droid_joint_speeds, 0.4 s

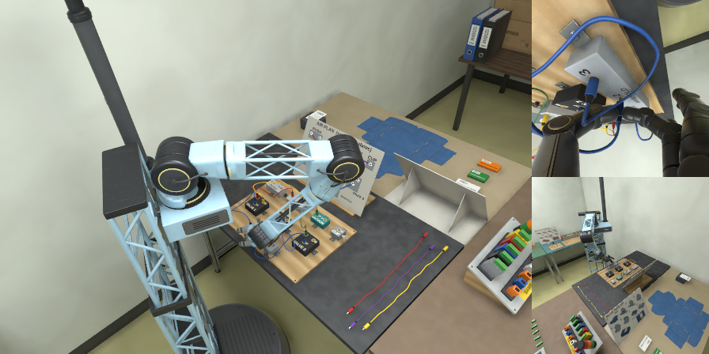R joints 16 91 7 133 -49 -51 -152, 305 175 69, 12 67 -73, -99 17 0, 5, tips 0 -15 159, 30 94 176, 0 13 161, -30 94 176. Torso joints 845. Camera 100 -960 1393, 17 74 -66, 94 -32 -11

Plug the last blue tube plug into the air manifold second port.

[-0.03, 0.00, 0.02, 0.01, 0.05, -0.01, -0.01, 1.00, 0.000, -0.013, 0.008, 0.000, 0.001, 0.002, 0.000, 0.020, 0.015, 0.000, 0.000, 0.003, 0.000]
